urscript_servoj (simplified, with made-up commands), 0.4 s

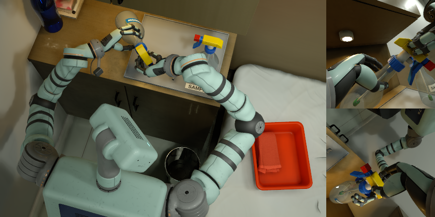R joints 97 49 -25 110 124 -87 -67, 535 5 1041, 70 61 -37, -71 60 -37, 17, tips 16 27 104, 19 58 105, 4 56 103. L joints 64 36 -4 121 71 -67 55, 598 57 993, 32 -77 -54, -70 19 -69, 29, tips 7 -21 104, 20 -60 105, 2 -66 105. Torso joints 71. Base. Camera 0 -189 2150, 33 8 -94, 26 -97 0
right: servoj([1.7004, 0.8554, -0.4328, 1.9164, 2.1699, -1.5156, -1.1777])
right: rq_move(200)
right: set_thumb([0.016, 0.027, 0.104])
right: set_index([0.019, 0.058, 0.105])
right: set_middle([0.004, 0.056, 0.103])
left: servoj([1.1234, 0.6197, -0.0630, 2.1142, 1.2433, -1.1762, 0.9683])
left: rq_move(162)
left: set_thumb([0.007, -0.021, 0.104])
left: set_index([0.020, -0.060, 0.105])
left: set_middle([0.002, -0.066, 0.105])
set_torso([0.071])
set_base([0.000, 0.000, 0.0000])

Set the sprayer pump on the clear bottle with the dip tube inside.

right: servoj([1.4248, 0.8112, -0.3005, 2.1449, 1.6304, -1.0815, -0.6017])
right: rq_move(249)
right: set_thumb([0.017, 0.056, 0.090])
right: set_index([0.018, 0.042, 0.100])
right: set_middle([0.004, 0.043, 0.097])
left: servoj([1.1227, 0.6194, -0.0626, 2.1160, 1.2426, -1.1739, 0.9647])
left: rq_move(209)
left: set_thumb([0.011, -0.048, 0.095])
left: set_index([0.019, -0.047, 0.101])
left: set_middle([0.003, -0.052, 0.101])
set_base([0.000, 0.000, -0.0002])
